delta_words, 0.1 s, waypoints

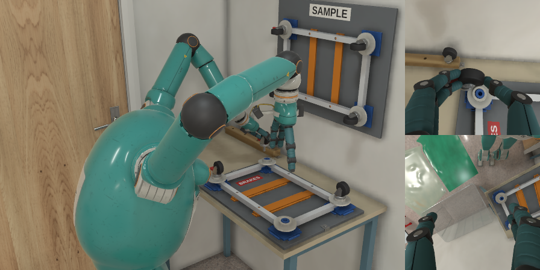R 199 500 1088, 0 100 0, -11 0 99, 126, tips 0 -75 146, 12 74 147, -12 74 147. L 242 739 1790, 63 66 41, 55 0 -84, 37, tips 0 27 144, 12 -28 146, -12 -26 146. Base. Camera 1691, -1 38 93, 100 3 0

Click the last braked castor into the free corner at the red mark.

R right 0 tipaway 0 L right 9 down 3 near 30 tipaway 1 close 15t500475491i500524492m500522492 B500500500
